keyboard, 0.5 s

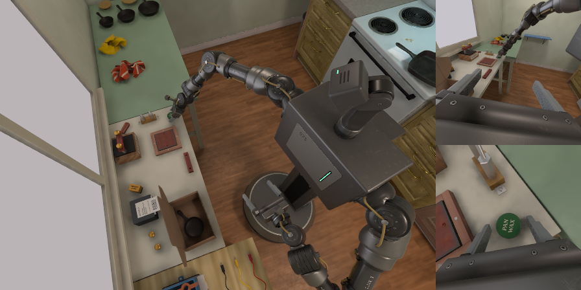R -350 1202 811, -57 82 1, 2 0 100, 76. L 121 902 236, -51 23 83, 86 13 49, 110. Base. Camera 1220, -4 90 44, 100 4 0

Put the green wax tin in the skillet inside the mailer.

R> f1 w1 x30
